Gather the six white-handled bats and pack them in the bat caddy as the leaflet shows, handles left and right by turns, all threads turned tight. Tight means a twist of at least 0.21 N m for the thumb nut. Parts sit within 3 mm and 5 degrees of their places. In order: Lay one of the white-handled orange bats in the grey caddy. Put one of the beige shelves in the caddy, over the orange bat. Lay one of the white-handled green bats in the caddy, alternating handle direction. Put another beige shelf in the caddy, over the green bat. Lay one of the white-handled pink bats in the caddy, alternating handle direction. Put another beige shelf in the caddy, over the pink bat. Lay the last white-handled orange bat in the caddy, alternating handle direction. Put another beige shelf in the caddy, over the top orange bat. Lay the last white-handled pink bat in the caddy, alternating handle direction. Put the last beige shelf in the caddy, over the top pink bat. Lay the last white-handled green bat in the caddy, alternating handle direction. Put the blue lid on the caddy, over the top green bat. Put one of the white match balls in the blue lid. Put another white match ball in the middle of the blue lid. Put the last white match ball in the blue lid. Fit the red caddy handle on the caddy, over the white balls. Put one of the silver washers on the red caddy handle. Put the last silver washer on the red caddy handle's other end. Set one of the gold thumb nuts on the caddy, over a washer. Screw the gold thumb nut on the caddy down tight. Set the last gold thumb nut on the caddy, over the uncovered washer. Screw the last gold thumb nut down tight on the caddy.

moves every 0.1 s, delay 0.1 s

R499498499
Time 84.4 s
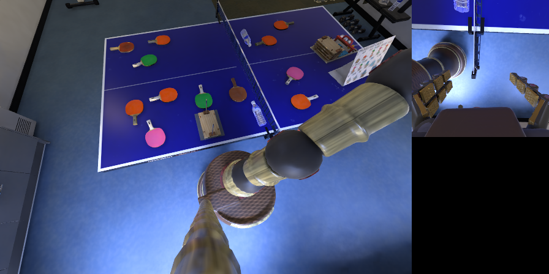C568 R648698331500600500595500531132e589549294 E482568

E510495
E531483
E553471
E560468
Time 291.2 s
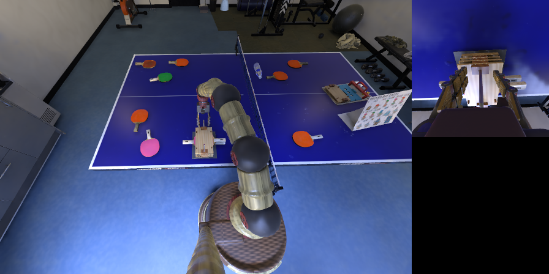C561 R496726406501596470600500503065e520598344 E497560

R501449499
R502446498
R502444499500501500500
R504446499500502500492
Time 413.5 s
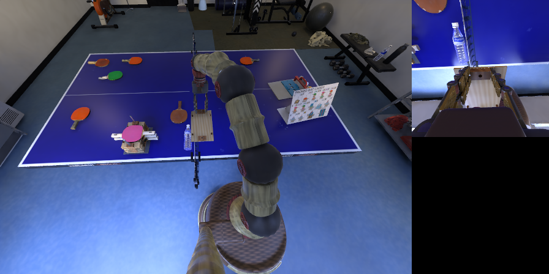C561 R492677400502595469600500505049e522570329 E497560

B484541500
B485538500
B487534500
B488530500
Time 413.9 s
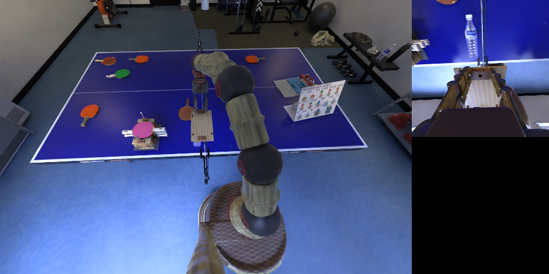C561 R492677401502595469600500505049e522570329 E497560

B489527500
B491523500
B493519500
B494515501
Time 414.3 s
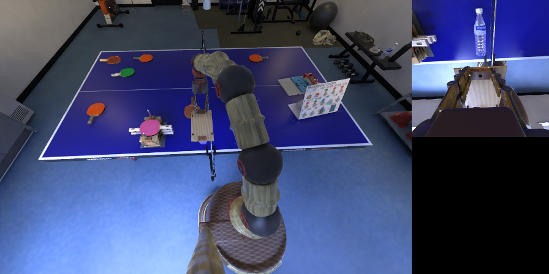C561 R492677401502595469600500505049e522570329 E497560

B496511500
B498506500
B499503500
B500508500
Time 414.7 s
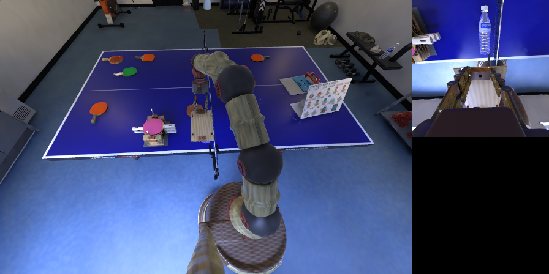C561 R493677401502595469600500505049e523570329 E497560

B500520500
B500532500
B500543500
B500550500
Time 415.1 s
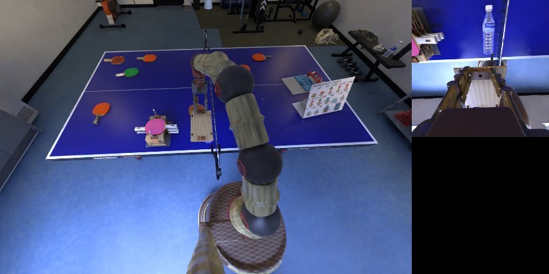C561 R490678400501595469600501505049e519571328 E497560

B500555500
B500556500
B500554500
B500549501
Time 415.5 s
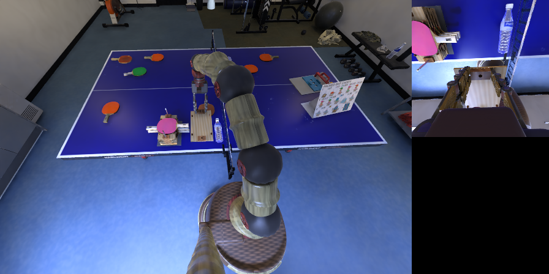C561 R492678400502595469600500505049e522570329 E497560

B500541501
B500530500
B500518500
R504497499500500501500 B501509500
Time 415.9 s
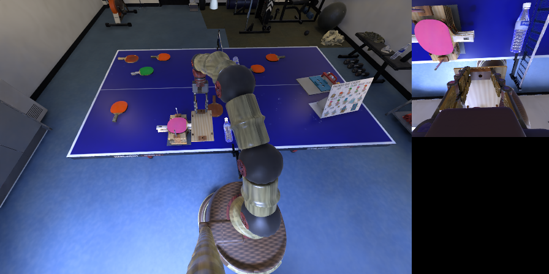C561 R493677400502595469600499505049e524570329 E497560

B503513500
R501498499 B507526500
B510539500
B513549501
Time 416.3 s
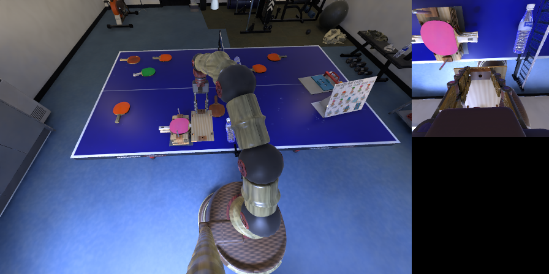C560 R490677401500595469600501505049e518571329 E497560

B515554501
B514553501
B512547500
B510536500
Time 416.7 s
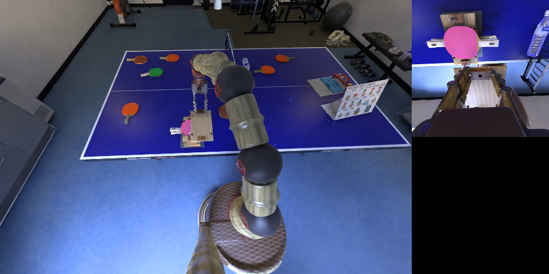C561 R492678400502595469600500505049e523570328 E497560

B506522500
B503509501
B506503500
B513504500
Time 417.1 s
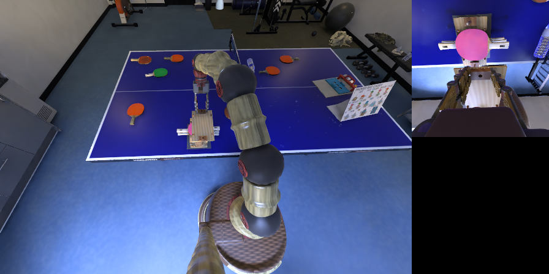C561 R494677400502595469600500505049e525569328 E497560

B519508500
B525510500
B529512500
B530513500
